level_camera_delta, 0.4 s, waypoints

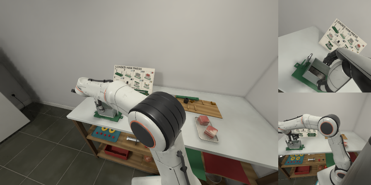R -251 520 541, 0 100 -1, 25 1 97, 64, tips 22 23 176, 33 108 178, 9 108 178, -14 61 79, -31 59 72. Base. Camera 625, 0 59 81, 100 0 0

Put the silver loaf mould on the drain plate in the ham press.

R499503502500500500485t501521497i499490499m500490498r500500500l501500501 B500500500
